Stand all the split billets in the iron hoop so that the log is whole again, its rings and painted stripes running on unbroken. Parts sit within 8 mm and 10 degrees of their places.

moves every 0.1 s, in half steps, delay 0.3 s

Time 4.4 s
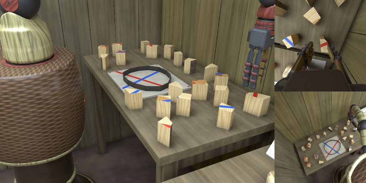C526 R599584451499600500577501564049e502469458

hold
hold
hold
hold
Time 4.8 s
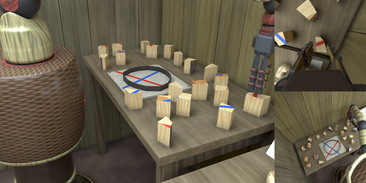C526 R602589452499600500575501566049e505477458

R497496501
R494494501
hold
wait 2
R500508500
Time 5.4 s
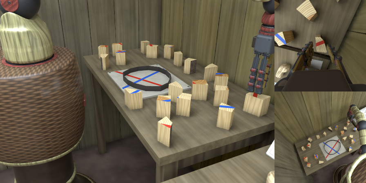C526 R602589452500600500575501566049e505476458

R502522501501500498500
R501530503
R499528502
R499522502
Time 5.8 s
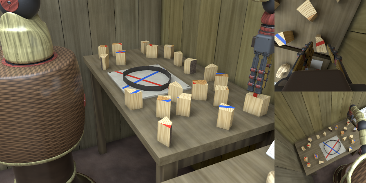C526 R602589452500600500575500566049e505477458

R497514501500500500485
R497506501
hold
hold
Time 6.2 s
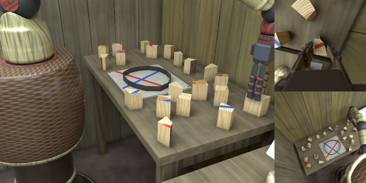C526 R603596452500600500575500566049e507481458

hold
hold
hold
hold
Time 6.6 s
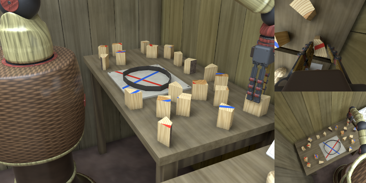C526 R603597452500600500575500566044e507482458

R497492501500500500495
R497474501
R497450501
R493420503501504498500
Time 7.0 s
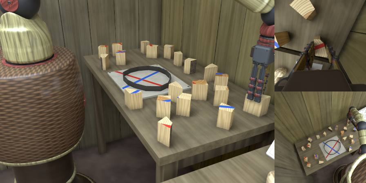C526 R603597452500600500575500566038e507482458

R487406506500508500500
R468406519500520500500
R446422534500534500500
R427444548500548500500
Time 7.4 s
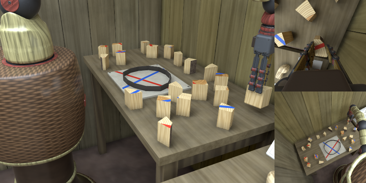C526 R602586452501600501576499564038e505476458

R417464553499558502500
R412482557501562503500
R411492558501564503500
R411496558501564503500
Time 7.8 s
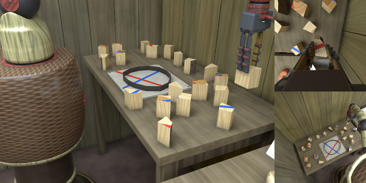C526 R590572460502600500592498540038e495458461

R411496558501564503500
R410496556502564501500
R410496556502564501500
R410496556502562501500
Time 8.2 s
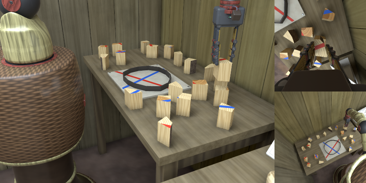C526 R572571473501600499600499494038e484444468

R412494557501562503500
R410496556501564503500
R410496556502562501500
R413496555502552501500
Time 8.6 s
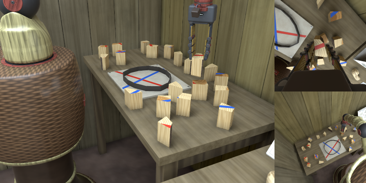C526 R553571486501600499586499449038e472435473

R418496551502540501500
R429502542502526501500
R445506533502514501500
R464514522
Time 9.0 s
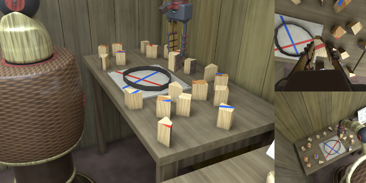C526 R534570499501600499558499419038e461429479

R482518509
R493514503
R498502499
hold
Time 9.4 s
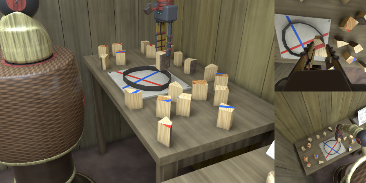C526 R524573505501600499550499413038e455427482

hold
hold
hold
R499496497
